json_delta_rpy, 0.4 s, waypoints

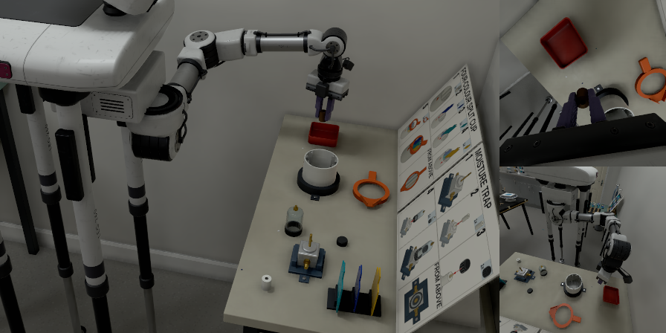R 616 378 143, -1 -1 -100, 93 -37 -1, 19. Base. Camera 635 -1119 1037, -12 80 -59, 98 18 4

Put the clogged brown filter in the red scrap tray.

{"arm": {"position": {"x": -2.2, "y": 80.4, "z": -31.1}, "rotation": {"roll": 0.3, "pitch": -0.1, "yaw": 0.0}, "grip": 0.00}, "base": {"forward": -0.1, "left": -0.1, "turn_left": 0.0}}
